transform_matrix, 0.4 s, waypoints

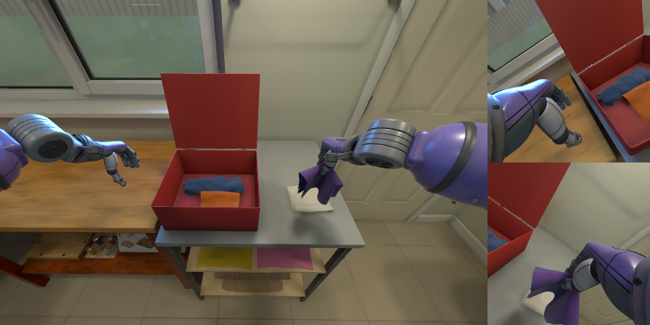R 471 -229 1073, 13 0 -99, 99 0 13, 0, tips 15 38 126, 21 53 126, 4 54 126, -12 45 121. L 472 340 1055, 0 -8 -100, -100 1 0, 60, tips 15 -10 124, 21 -85 126, 4 -84 125, -13 -85 121. Base. Head 0 42. Camera 85 0 1443, 74 0 -67, 0 -100 0
right matrix: -0.004 0.992 0.127 0.471 1.000 0.004 0.000 -0.229 0.000 0.127 -0.992 1.073; gripper: 0.000; thumb: 0.015 0.038 0.126; index: 0.021 0.053 0.126; middle: 0.004 0.054 0.126; ring: -0.012 0.045 0.121
left matrix: -0.007 -1.000 0.001 0.472 -0.997 0.007 -0.083 0.340 0.083 -0.001 -0.997 1.055; gripper: 0.060; thumb: 0.015 -0.010 0.124; index: 0.021 -0.085 0.126; middle: 0.004 -0.084 0.125; ring: -0.013 -0.085 0.121
base: 0.000 0.000 0.000
head: -0.001 0.731

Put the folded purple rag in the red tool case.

right matrix: -0.019 0.998 -0.058 0.489 1.000 0.019 -0.002 -0.092 -0.001 -0.058 -0.998 1.133; thumb: 0.017 0.062 0.116; index: 0.020 0.038 0.120; middle: 0.005 0.046 0.122; ring: -0.012 0.044 0.121
left thumb: 0.015 -0.009 0.124; index: 0.021 -0.084 0.126
